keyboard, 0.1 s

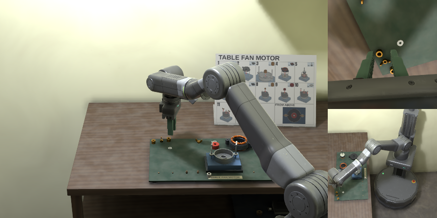R 26 1042 1838, 1 100 0, -26 0 -97, 31. Camera 1965, 0 46 89, 100 0 0

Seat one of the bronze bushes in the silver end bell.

> a2 f6 w3
